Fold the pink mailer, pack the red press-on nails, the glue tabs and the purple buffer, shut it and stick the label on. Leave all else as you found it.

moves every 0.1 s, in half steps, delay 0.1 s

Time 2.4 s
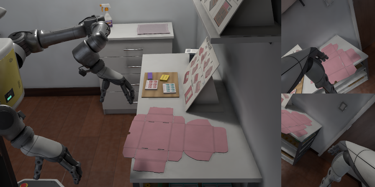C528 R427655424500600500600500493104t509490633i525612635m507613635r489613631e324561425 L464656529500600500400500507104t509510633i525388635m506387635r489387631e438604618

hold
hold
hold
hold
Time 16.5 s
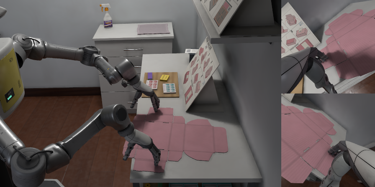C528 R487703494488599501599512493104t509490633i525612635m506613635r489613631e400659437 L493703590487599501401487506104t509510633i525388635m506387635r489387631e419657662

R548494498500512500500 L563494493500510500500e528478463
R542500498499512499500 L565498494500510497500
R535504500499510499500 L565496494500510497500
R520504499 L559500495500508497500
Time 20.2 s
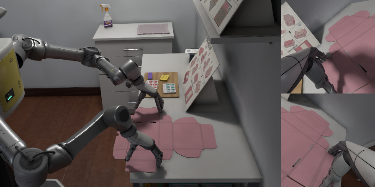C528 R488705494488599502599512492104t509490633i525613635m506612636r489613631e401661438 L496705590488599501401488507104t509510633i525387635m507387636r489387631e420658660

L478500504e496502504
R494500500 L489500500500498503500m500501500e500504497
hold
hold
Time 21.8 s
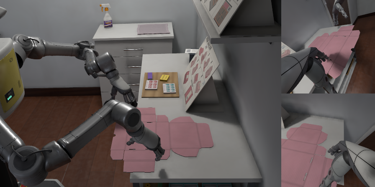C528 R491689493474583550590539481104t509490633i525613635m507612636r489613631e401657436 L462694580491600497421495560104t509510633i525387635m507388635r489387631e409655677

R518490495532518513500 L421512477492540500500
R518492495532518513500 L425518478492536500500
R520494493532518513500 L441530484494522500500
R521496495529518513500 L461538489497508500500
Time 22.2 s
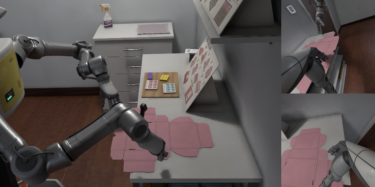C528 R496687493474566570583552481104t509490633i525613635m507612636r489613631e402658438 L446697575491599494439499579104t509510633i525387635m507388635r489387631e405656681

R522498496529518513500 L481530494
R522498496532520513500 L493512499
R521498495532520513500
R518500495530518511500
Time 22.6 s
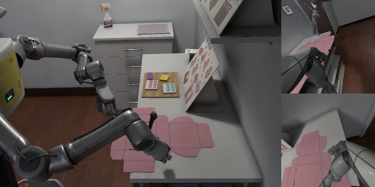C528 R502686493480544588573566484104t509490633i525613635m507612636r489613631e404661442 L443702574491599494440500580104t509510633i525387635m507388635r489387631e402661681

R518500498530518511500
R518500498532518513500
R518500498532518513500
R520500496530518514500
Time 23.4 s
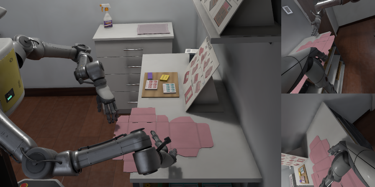C528 R511685493499501600557582500104t509490633i525613635m507612636r489613631e406665448 L443702574491599494440500580104t509510633i525387635m507388635r489387631e402661681

R517498499532518513500
R518500501532518513500
R518498501532518513500
R517498502529516513500
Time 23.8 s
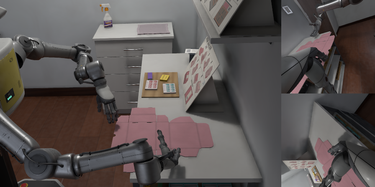C528 R516684492512479597550586512104t509490633i525613635m507612636r489613631e407668451 L443702574491599494440500580104t509510633i525387635m507388635r489387631e402661681

R510498501517512508500
hold
hold
hold
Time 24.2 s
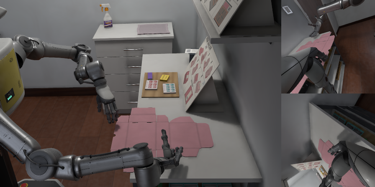C528 R518684492520470593546587518104t509490633i525613635m507612636r489613631e406670453 L443702574491599494440500580104t509510633i525387635m507388635r489387631e402661681

Lt500496501i500497499m500499500
Lt504470505i501486494m499491499r500497499
Lt511432499i503471483m499475495r498485495
Lt518405478i503465475m498460485r495472487
Lt517416464i503470474m499464482r493466479
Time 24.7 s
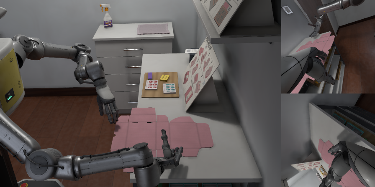C528 R518684492520470593546587518104t509490633i525613635m507612636r489613631e406670453 L443702574491599494440500580080t516465638i527368625m506370633r488377628e402661681

Lm499474481r495479486
Li501493492r497489491
Li500498497m500493493r499493494
Lt501497497i500500499r499494494
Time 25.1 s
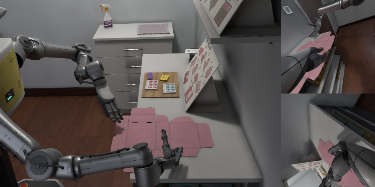C528 R518684492520470593546587518104t509490633i525613635m507612636r489613631e406670453 L443702574491599494440500580040t530398603i529347608m505336612r481349611e402661681

L497508500i500497496
L499524499
L500538497
L500544497i501497496
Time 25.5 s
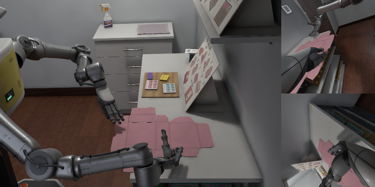C528 R518684492520470593546587518104t509490633i525613635m507612636r489613631e406670453 L443705574491599494440499580038t530395601i528348609m505334610r481344605e402662680

L500544497
L500542500
R499498510 L501538499
R506502529 L500536500
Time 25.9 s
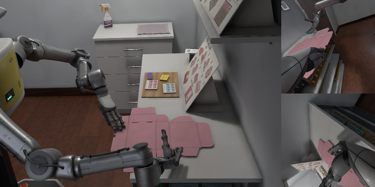C528 R518684493520470593546587518104t509490633i525613635m507612636r489613631e406670453 L444714573491599494440500580038t530395601i529348609m505334609r481344605e400667679

R509504546 L500526500m499501501
R511504553
R511502553 L499502501
R512502552 Lr500501501
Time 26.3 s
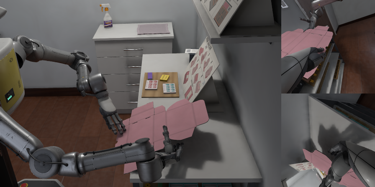C528 R521685503519470593546587518104t509490633i525613635m507612636r489613631e409672459 L444719573491599493440500580038t530395601i529348609m504335610r481343604e398671678

R512502549
R511502548e518492528
R506502535e515492519 L500484500r500502502
R502500515 L501456499
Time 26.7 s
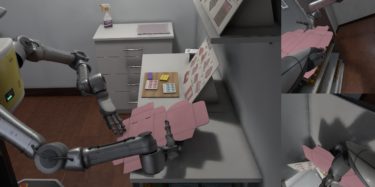C528 R523686512519470593546587518104t509490633i525613635m507612636r489613631e411671463 L444719574491599493440500580038t530395601i529348609m504335610r481343604e398671678

L511440497
L528442493501498501500
L539456487503488503500r500499499
R497498500 L544468475503476506500
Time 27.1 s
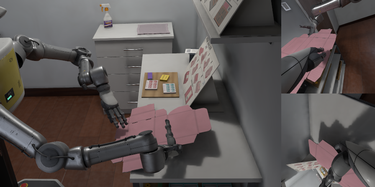C528 R524686513520470593546587518104t509490633i525613635m507612636r489613631e411671464 L448708573491599494439499579038t530395601i529348609m504335610r481345606e402665678

L542478468505466507500
L544480464506462508500
L545488468506468505500
L549502477504478504500
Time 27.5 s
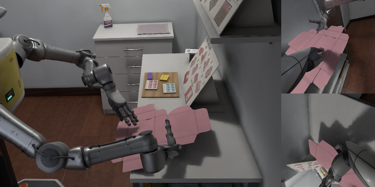C528 R524686513520470593546587518104t509490633i525613635m507612636r489613631e411671464 L459704566486599495421492561038t530395601i529348609m504335610r481344605e413665666

L539522487501486501500
L520538493
L503548500
L496554502e488524495
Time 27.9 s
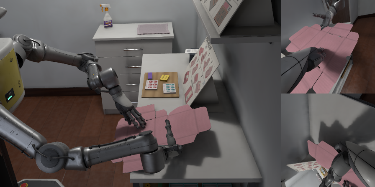C528 R524686513520470593546587518104t509490633i525613635m507612636r489613631e411671464 L465709564485599494417491555038t530395601i529348609m505334609r481343605e414668662

L494550500
Ri500498501 Lm500502503
L496524502
Rm500500499 Li500498497m500504506
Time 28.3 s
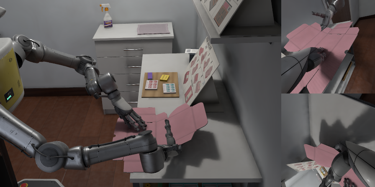C528 R523686513520470593546587518104t509490633i525613635m507613636r489614631e411671464 L465714564491599492417497555041t530395601i529347607m505329604r481340601e411672663

Li500498496m499506507
Lm499506508r499504505
Li499498496m499507509r499504506
R494494500498496496500 L496520502i499498496m499508510r499505506
R490490499494490486500 L497524500i499498495m499511513r499506507
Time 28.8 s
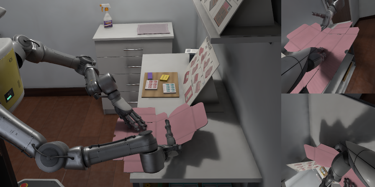C528 R523686513520470593546587518104t509490633i525612635m507613635r489614631e411671464 L465714564491599491417498555041t530395601i529346606m505329604r481340601e410672663

R484486499489486479500 L497526500m499512513r499507508
R484484499488484475500 Li500498495m499512514r499507508
R483484498486484474500 Li501500500m499513514r499507508
R480484498487482472500 Lr499508509
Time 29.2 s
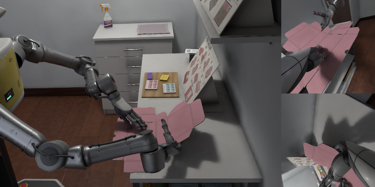C528 R520684513506475597557580518104t509490633i525612635m507613635r489613631e412669463 L465714564493599491417499555042t530395601i528344601m505330605r481341602e410673663

R477484498486480471500 Li500501503
R476484500485480470500 Li500501502m499514515r499508509
R476486500485480470500i501499500 Lm499515515r499509509
R476488500485480470500 Lm498515516
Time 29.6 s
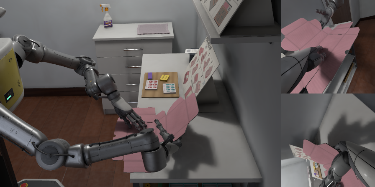C528 R516681512490483598569570519104t509490633i524612635m507613635r489613631e413668463 L465714564493599491417500555041t530395601i529345604m505331606r481342603e410673663

R477488498485480470500 Lm499516516r499509509
R476488500485480470500
R476488500486480471500i501503499 Lm499517517r500508509
R474490498486480471500 Lm499517517
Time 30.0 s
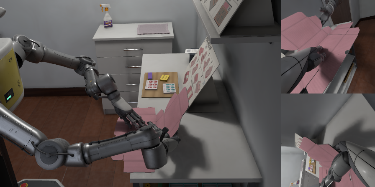C528 R510680512475498597580555522104t509490633i525609636m507613635r489613631e413666461 L465714564494599491417500555040t530395601i529345605m505332607r481343604e410673663

R477492498485480470500i501504499 Lm499518517r500509509
R477496498485480470500 Lm499518517
R482498499485480470500i500502499 Lm499518518r500509509
R482502499485480470500 Lm499518518r500508509
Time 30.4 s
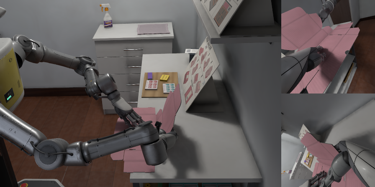C528 R505679511461517591588538530104t509490633i525614634m507613635r489613631e413665460 L466714563494599490417500555040t530395601i529345605m505333608r481344605e410673663

R484502499485482470500m500500501 Lm499519518r500508509
R483504498485482470500
R484504499485480470500
R486504498485480470500 Lr500507508
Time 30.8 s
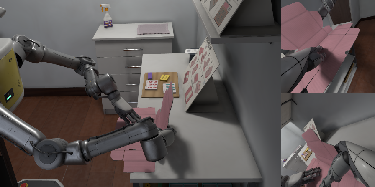C528 R502680510457534584590523537104t509490633i525612635m507613635r489613631e413664459 L466714564494599490417500555040t530395601i529345605m505333609r481344606e410673663

R487504499485482470500 Lm499520518r500507507
R486504498485482470500 Lr500509508
R487504499483482471500 Lr500510509
R487504499483482471500e500494492 Lm499521518r500507507
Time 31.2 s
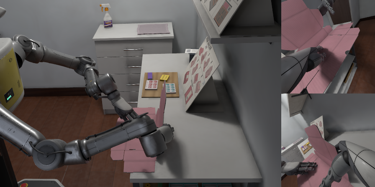C528 R499682509456552573588508547104t509490633i525611635m507613636r489613631e412664458 L466714563494599490417500555040t530395601i529345605m505333609r481344606e410673663

R489504500485480470500 Lm499521518
R489504498485480470500i500503498
R490504499483482471500i500504498 Lm499521519
R490506499483482471500
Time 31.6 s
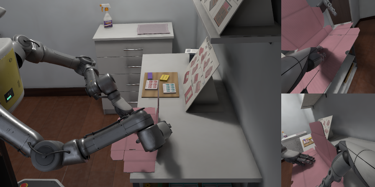C528 R497684508462571559580493560104t509490633i525612635m507613636r489613631e411664455 L466714563494599490417500555040t530395601i529345605m505333609r481344606e410673663

R492504500486480471500i501505498
R492504500485480470500 L490528505m500522520
R492504500485482470500i501505498 Lr501506507
R492504500485482470500i502504498
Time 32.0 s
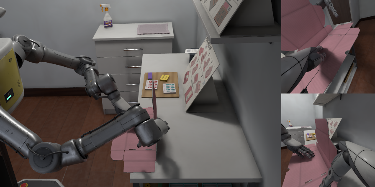C528 R496686507472584546569484571104t509490633i524614634m507613636r489613631e409666454 L466714563494599490417500555040t530395601i529345605m505333608r481344605e410673663

R492504500483482471500 Lm499523521
R492504500483480471500 Lr501506506
R493504502485480470500 Lm499524521
R494506500485482470500 Lr500506506
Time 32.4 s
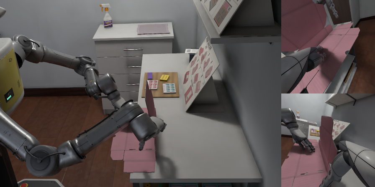C528 R495687506486593533554479581104t509490633i525615634m507613636r489613631e407667452 L466714564494599490417500555040t530395601i529345605m505333609r481344605e410673663

R496506502483482471500t500501500i501502498m500498499r500498500 Lm499524521
R494506503483482471500i501502498 Lm499524521
R497508506485482470500t500503501i500496501m500497500r500497500 Lm499525521
R499512507485482470500t500506501m500499500
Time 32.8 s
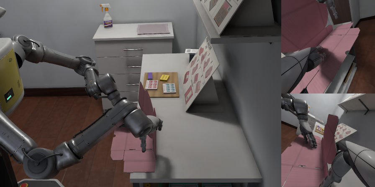C528 R495688506504597522539478589104t509491633i525614634m507611635r489612631e405669450 L466714563494599490417500555040t530395601i529345605m505333609r481344606e410673663

R499512507483480471500t500516503i500492503m500496501r500496500
R499510507483480471500t501529502i500487503m500493501
R500510506485482472500t501531501i500485503m500491501r500496500 Lm499525521
R500508506488486478500t501538495i500478502m500488500r500497500
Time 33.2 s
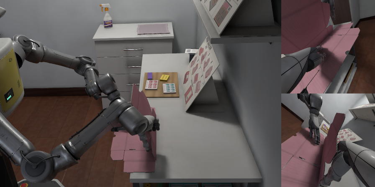C528 R496690507523596513522481596075t512513637i524603638m506605636r489608631e403671449 L466713563494599490417500555040t530395601i529345605m505334609r481344606e410673663

R500508506491490483500t500527493i500481499m500490499 Lm499526522
R500506506492490485500t497481498i502499495m500493499r500488500 Lr501505505
R499508513492492488500t495472501i503507495m500495500r500486500
R500512527493496496500t495471501i503511495m500501500r500493500
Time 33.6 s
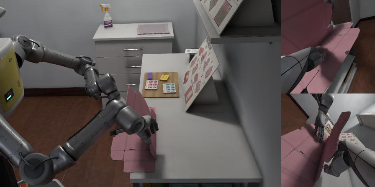C528 R497691508535593509512485598047t515527634i524587636m506594635r489599631e402673449 L466713563494599490417500555040t530395601i529345605m505334609r481344606e410673663

R500516541493498505500t500497500i502498497m500492500r500490500
R502518548492500509500t500501500i501498499m500496500r500496500 Lm499527522
R504516549492502512500t499497500i501503501m500502500r500502500
R504518549493502513500t499494500i501508502m500507500
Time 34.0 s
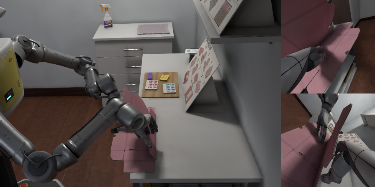C528 R497694514533594506511490599057t512514634i525586632m506588635r489589631e404673453 L466713563494599490417500555040t530395601i529345605m505334609r481344606e410673663

R504514549495502512500t500498500i501506502m500502500r500502500 Lr501504505
R501510550495502512500t500501500m500499500
R496508548493502513500t501504500i500498502m500496500r500496500 Lm499527522
R495510547495502514500t500504500i500495501m500499500 Lr500504504
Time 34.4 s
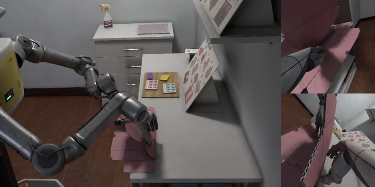C528 R497697524525597501513495599066t512510634i525592634m506592635r489593631e409671460 L466713563494599490417500555039t530395601i529345605m505334609r481344606e410673663

R493520537496502513500t501514499i500490500m500497499
R492534520t502524497i500488499m500493499r500499500
R493540507t500498500i502507501m500498500 Lm499528523
Ri503513502
